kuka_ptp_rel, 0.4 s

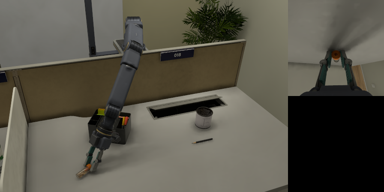R joints 15 88 -29 44 8 23 43, 691 -356 21, 29 -49 -82, 86 51 0, 26. Camera 1469 -409 812, -80 28 -53, 32 95 1

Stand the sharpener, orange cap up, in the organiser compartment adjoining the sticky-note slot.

PTP_REL {A1 3.52, A2 -7.51, A3 6.68, A4 4.07, A5 1.51, A6 5.86, A7 -5.46}
GRIP(24.2)
